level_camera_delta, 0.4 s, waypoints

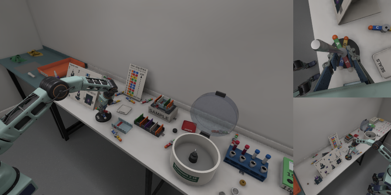R -318 781 928, -37 89 26, 58 0 82, 28. Base. Camera 1687, 1 58 81, 100 -2 0

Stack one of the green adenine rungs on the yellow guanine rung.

R499517500500500500490 B500500500
